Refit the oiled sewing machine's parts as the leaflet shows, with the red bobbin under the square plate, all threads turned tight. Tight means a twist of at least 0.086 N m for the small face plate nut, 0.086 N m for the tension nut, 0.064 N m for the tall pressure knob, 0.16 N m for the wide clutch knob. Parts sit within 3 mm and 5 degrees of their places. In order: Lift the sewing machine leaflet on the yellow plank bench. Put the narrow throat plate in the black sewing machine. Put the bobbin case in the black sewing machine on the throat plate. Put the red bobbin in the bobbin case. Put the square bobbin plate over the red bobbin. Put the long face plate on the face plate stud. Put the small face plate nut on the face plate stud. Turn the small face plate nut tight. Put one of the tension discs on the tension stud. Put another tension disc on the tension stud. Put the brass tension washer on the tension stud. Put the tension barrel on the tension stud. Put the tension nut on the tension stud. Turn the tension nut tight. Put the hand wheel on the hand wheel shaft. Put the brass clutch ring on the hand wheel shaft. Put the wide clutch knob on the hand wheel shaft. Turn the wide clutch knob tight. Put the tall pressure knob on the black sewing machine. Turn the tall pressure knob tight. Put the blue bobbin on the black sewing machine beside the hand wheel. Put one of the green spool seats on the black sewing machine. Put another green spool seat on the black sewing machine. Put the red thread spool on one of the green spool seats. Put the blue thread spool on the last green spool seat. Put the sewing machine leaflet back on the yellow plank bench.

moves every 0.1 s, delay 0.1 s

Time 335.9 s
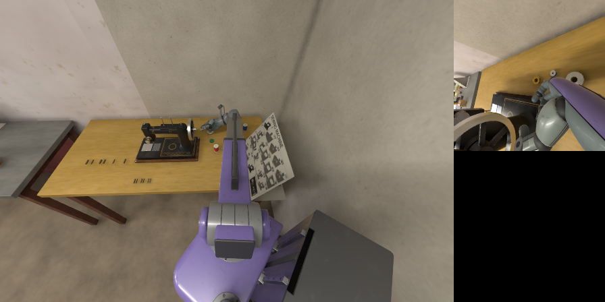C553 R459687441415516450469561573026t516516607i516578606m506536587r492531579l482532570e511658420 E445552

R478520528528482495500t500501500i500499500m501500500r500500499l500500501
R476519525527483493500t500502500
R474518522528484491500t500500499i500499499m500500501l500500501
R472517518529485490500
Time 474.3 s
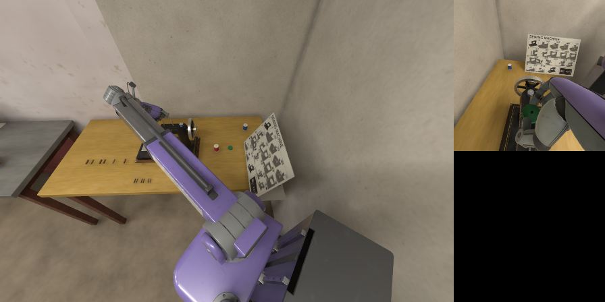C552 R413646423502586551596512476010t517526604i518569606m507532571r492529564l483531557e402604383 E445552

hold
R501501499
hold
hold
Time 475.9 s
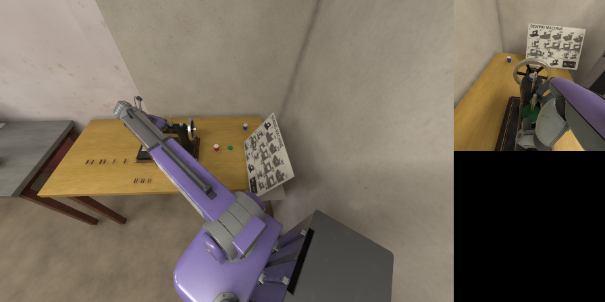C552 R413663423502586552596512476010t517526604i518568605m507532571r492529564l483531558e402619383 E445552

Rt500503499i500497499
R501501500500501500500t499500500i501500500m500500501r500500501l500500501
Rt500499500i501501500m500500501r500500501
Rr500500499
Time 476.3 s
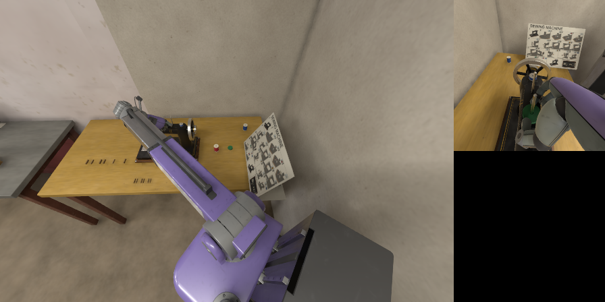C552 R413663423503586552596512476010t517525605i518568604m507532571r492529565l482531558e402619383 E445552

Rt499499500i499502501r500500499
Rt499498500i499503501
Rt499496501i499506501
Rt499496501i499507501
Rt500498500i499507501
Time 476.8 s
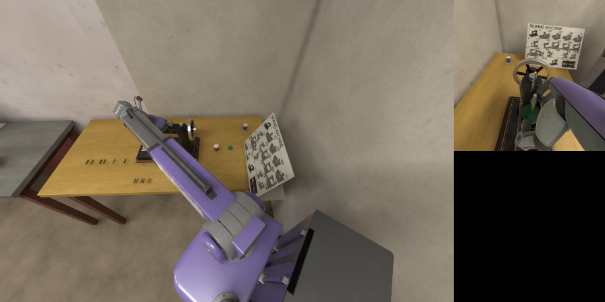C552 R413663423503586552596512475013t517523605i518569604m507532571r493529565l482531558e402619383 E445552

Ri499506502
R501493500t500499501i498509502m500501506r499500503l500500502
R501482500i498509502m500502509l500500508
R501470500t500499500i498505501m499502509r499501510l500500505
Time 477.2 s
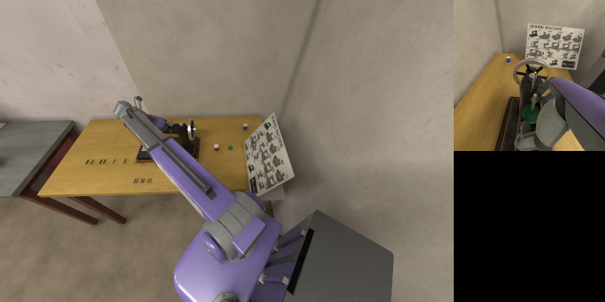C552 R413663423503586551596511475018t516521605i517575605m507533573r492529566l482531558e402618383 E445552

R502461500i500498500m499502508l501500506
R508459499i500496500m499502507r500502507l501500505
R517460498499500499500l500502506
R535470497499501500500r500501502
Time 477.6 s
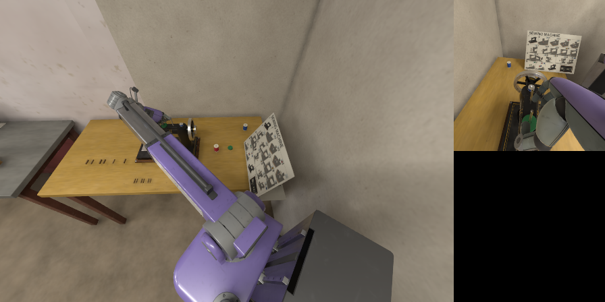C552 R414649423503586551596512475022t516520605i516578605m506535584r492530576l483530566e403607383 E445552

R553482498499503501500i500499500l500501502
R565496499500503502500l500501501
R568506502500503502500l500500501
R568515504500503502500
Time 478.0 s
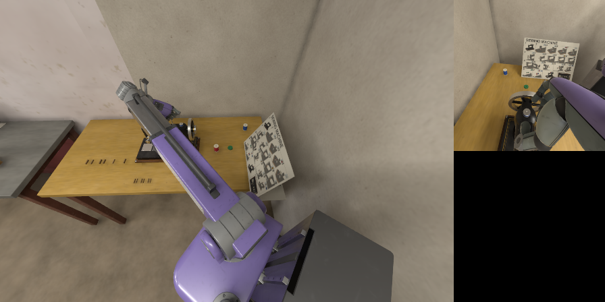C552 R432641422503586550595513473021t516520605i516577606m506536586r492532578l482532570e419600383 E445552

R566520505500504502500l500500501
R563526504501503502500
R562531503501503501500
R557537502
